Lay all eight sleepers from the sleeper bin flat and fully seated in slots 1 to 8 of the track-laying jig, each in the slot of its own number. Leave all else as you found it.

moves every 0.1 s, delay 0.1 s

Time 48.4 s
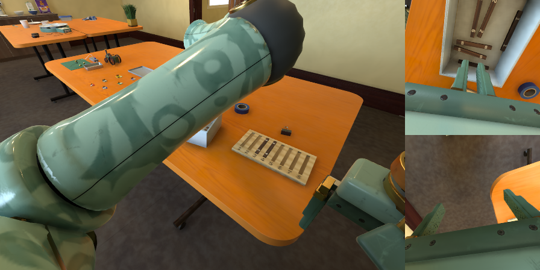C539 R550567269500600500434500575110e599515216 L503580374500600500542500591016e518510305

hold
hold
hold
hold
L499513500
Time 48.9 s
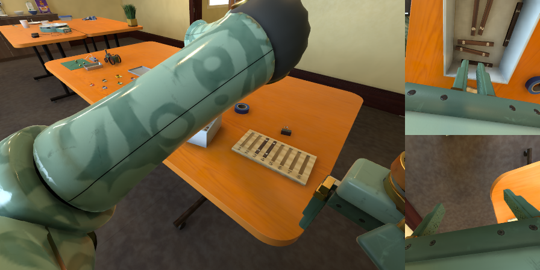C539 R550567269500600500434500575110e599515216 L504580373500600500549500587016e519509304

L499528500
L499537500
L500536500e503518507
L500529500500501500500
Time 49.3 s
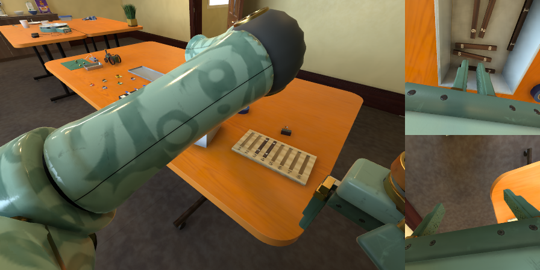C539 R550567269500600500434500575110e599515216 L504590373500600500548500588016e520515305

L500520500
L499509500
L499502499
hold
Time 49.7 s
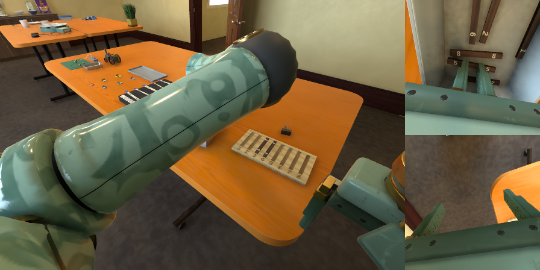C539 R550566269500600500434500575110e599515216 L504598373500600499549500587016e520519307

hold
L502501504
L504501508
L505501510
L505501508
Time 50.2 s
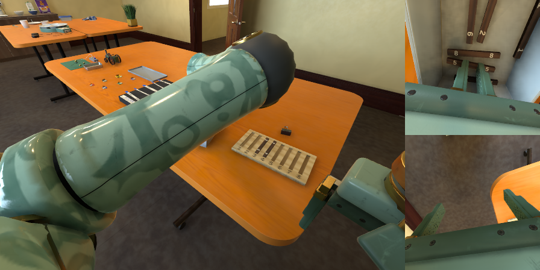C539 R550566269500600500434500575110e599515216 L505598375501600500549500587016e520520308

L503499505
L501498502500500500540
L499496499500500500540
L498495497501500500540
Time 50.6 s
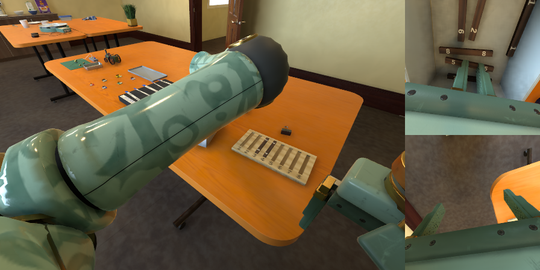C539 R550566269500600500434500575110e599515216 L506598377500600499549500587028e519521310

L498497498501500500538
L499499499
hold
hold
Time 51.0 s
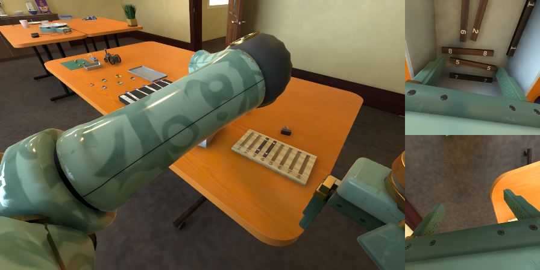C539 R550566269500600500434500575110e599515216 L505597376500600500549500587095e520520309

hold
L500500500500499500500
L501501501
L500503501500499500500
L500504501
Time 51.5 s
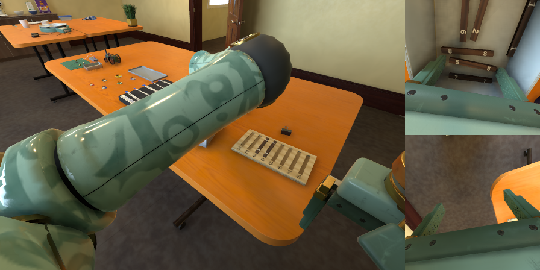C539 R550566269500600500434500575110e599515216 L506597376500600500548500588095e520521309

L500503500
hold
hold
L499499499500500500491
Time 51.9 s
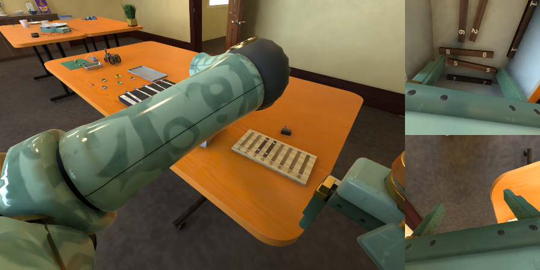C539 R550566269500600500434500575110e599515216 L506599377500600500548500588095e520522309

hold
hold
L500499500
L500497500
L500487500
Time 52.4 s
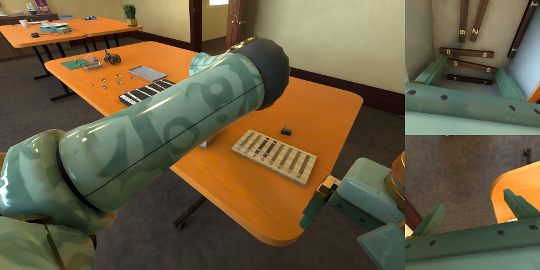C539 R550566269500600500434500575110e599515216 L506599377500600500548500588089e520522309

L499474499
L500461499
L501454499e494473493
L508453495500501501500e496474490
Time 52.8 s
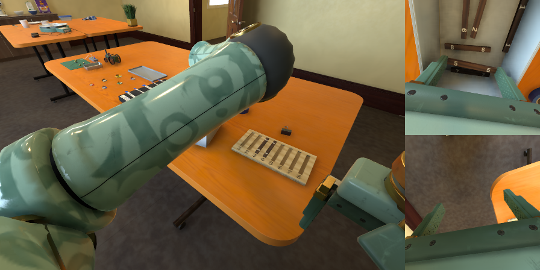C539 R550566269500600500434500575110e599515216 L506589377500600500548500588089e519516308

L517460490500502502500e501481485
L530472484500503502500
L541485480501504502500
L545496477501504503500e515505475
